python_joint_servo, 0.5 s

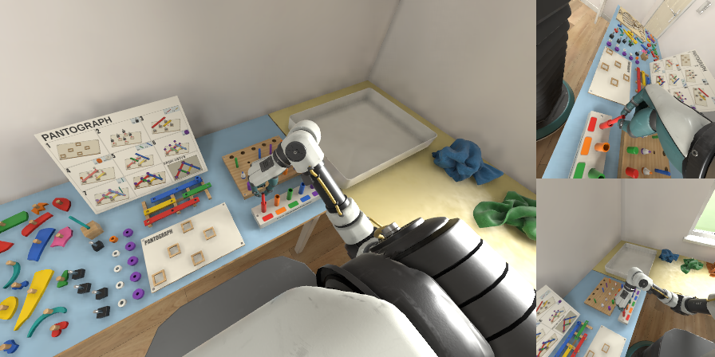R joints 6 25 129 63 -103 -41, 361 -189 154, 0 1 -100, 26 96 1, 0, tips 15 37 124, 16 57 126, 7 44 66, -10 42 59, -22 41 54. Torso joints 361. Base. Head -29 54. Camera 68 -39 702, 50 -28 -82, -48 -88 1
arm.servo_j([0.097, 0.436, 2.252, 1.105, -1.793, -0.714])
arm.gripper.move(0.000)
arm.move_thumb(0.015, 0.037, 0.124)
arm.move_index(0.016, 0.057, 0.126)
arm.move_middle(0.007, 0.044, 0.066)
arm.move_ring(-0.010, 0.042, 0.059)
arm.move_little(-0.022, 0.041, 0.054)
torso.move(0.361)
base.move(0.000, 0.000, 0.000)
head.move(-0.503, 0.934)

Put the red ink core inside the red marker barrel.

arm.servo_j([0.030, 0.407, 2.155, 1.064, -1.696, -0.847])
arm.move_thumb(0.015, 0.036, 0.124)
arm.move_index(0.016, 0.058, 0.126)
arm.move_ring(-0.011, 0.042, 0.059)
arm.move_little(-0.021, 0.041, 0.054)
head.move(-0.503, 0.932)
